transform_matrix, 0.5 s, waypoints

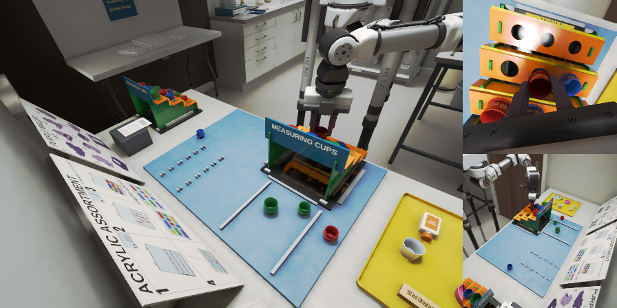R 591 84 157, 0 0 -100, -34 94 0, 36. Base. Camera 1145 234 554, -56 -51 -66, -61 79 -9
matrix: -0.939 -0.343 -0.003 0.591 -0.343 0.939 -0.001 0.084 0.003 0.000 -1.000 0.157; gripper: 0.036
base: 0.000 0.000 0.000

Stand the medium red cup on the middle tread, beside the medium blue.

matrix: -0.939 -0.343 0.002 0.590 -0.343 0.939 0.007 0.083 -0.004 0.006 -1.000 0.154; gripper: 0.031
